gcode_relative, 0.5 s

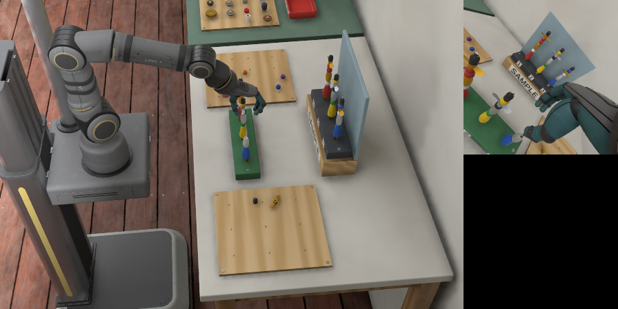R 462 -47 187, 0 0 -100, 100 4 0, 36, tips 13 15 105, 20 64 105, 5 64 105. Base. Camera 360 -1191 1286, 3 67 -74, 100 -8 -3

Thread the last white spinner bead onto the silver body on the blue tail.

G91 G1 X14.1 Y114.7 Z14.3 A0.3 B0.1 C4.3 S36.3
